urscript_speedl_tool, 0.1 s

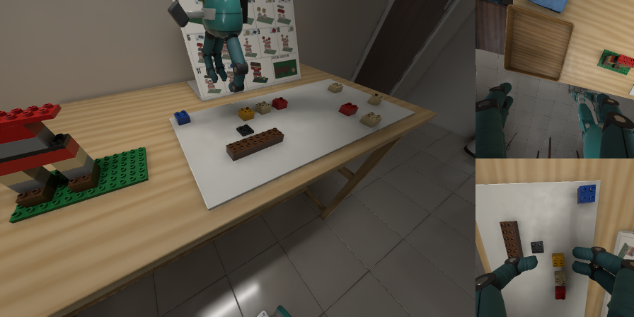R -25 136 350, 0 100 -1, -49 1 87, 47, tips 0 -32 130, 12 32 130, -12 32 131. L -521 -124 -72, 0 100 0, 78 0 63, 126, tips 0 75 145, 12 -74 147, -12 -74 147. Base. Head -39 46. Camera 1000, 0 72 70, 100 0 0

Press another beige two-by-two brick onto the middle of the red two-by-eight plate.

speedl(in_tool([-0.219, 0.026, 0.068, -0.05, -0.02, -0.07]), a=5) # right
rq_move(160) # right
set_thumb([0.000, 0.000, 0.000]) # right
set_index([0.000, 0.000, 0.000]) # right
set_middle([0.000, 0.000, 0.000]) # right
speedl(in_tool([0.000, 0.000, 0.000, 0.00, 0.00, 0.00]), a=5) # left
rq_move(0) # left
set_thumb([0.000, 0.000, 0.000]) # left
set_index([0.000, 0.000, 0.000]) # left
set_middle([0.000, 0.000, 0.000]) # left
set_base([0.000, 0.000, 0.00])
set_head([0.00, 0.00])
